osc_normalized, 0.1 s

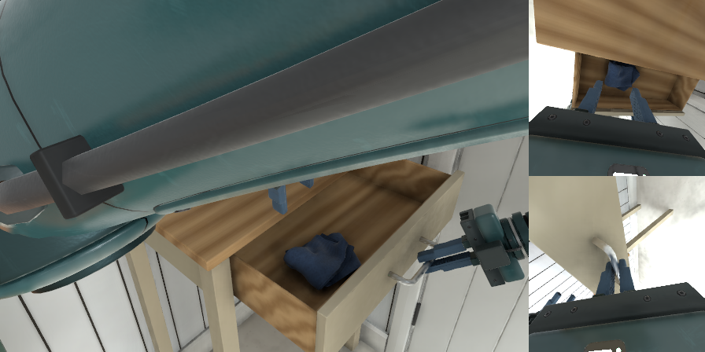R 349 -127 719, 67 49 -55, -60 -8 -80, 10. L 485 50 871, 18 -22 -96, 12 -96 24, 50. Base. Camera 148 362 1192, 67 -52 -54, -63 -78 -3

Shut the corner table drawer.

[0.112, 0.019, 0.000, 0.000, 0.000, 0.000, 1.00, 0.000, 0.000, 0.000, 0.000, 0.000, 0.000, 0.09, 0.000, 0.000, 0.000]
